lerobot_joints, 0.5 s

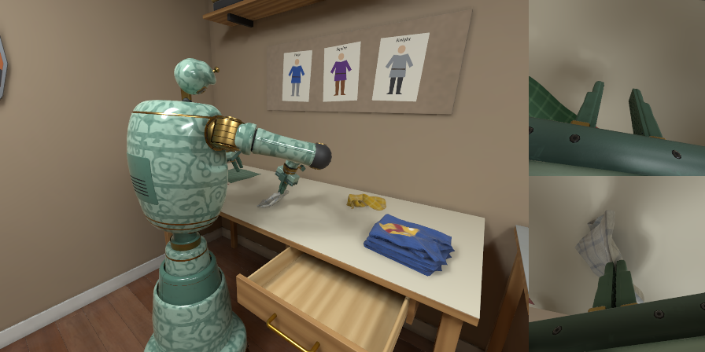R joints 76 51 -87 106 107 -74 73, 452 -170 881, 0 37 -93, -1 -93 -37, 2. L joints 41 29 -34 119 88 -130 23, 480 159 940, 34 -16 -93, -91 -31 -28, 34. Torso joints 331. Base. Camera -503 -886 1320, 72 63 -29, 65 -76 -1
{"right_j1.pos": 75.5, "right_j2.pos": 50.9, "right_j3.pos": -87.0, "right_j4.pos": 105.6, "right_j5.pos": 107.0, "right_j6.pos": -73.7, "right_j7.pos": 72.8, "right_grip.pos": 2, "left_j1.pos": 41.0, "left_j2.pos": 29.1, "left_j3.pos": -34.4, "left_j4.pos": 118.6, "left_j5.pos": 87.7, "left_j6.pos": -130.0, "left_j7.pos": 22.6, "left_grip.pos": 31, "t1.pos": 331.1, "forward.pos": 0.0, "left.pos": 0.0, "turn_left.pos": 0.0}

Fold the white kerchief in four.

{"right_j1.pos": 91.8, "right_j2.pos": 42.7, "right_j3.pos": -93.9, "right_j4.pos": 108.3, "right_j5.pos": 114.6, "right_j6.pos": -95.4, "right_j7.pos": 95.5, "right_grip.pos": 5, "left_j1.pos": 41.0, "left_j2.pos": 29.1, "left_j3.pos": -34.4, "left_j4.pos": 118.6, "left_j5.pos": 87.8, "left_j6.pos": -130.0, "left_j7.pos": 22.6, "left_grip.pos": 31, "t1.pos": 331.1, "forward.pos": 0.2, "left.pos": 0.1, "turn_left.pos": 0.0}
